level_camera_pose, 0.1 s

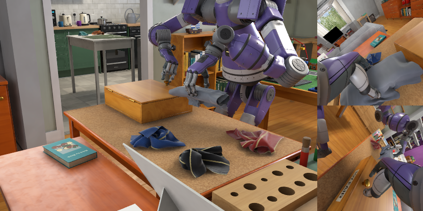R 38 330 1489, -28 94 -19, 57 0 -83, 26, tips 15 19 124, 15 76 126, 6 43 74, -10 40 65. L 139 301 1138, 0 100 0, 84 0 54, 60, tips 17 2 124, 21 -74 125, 4 -72 126, -13 -70 122. Base. Camera 1239, 0 30 95, 100 1 0
R509583622472594481557500417026t500500500i500500500m500500500r500500500 L535575535500600500584500554060t500500500i500500500m500500500r500500500 B500500500

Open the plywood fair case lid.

R509585621472594481557500418029t500497500i500503500 L535575535500600500584500554045t499476500i500512497m500508498r500503499
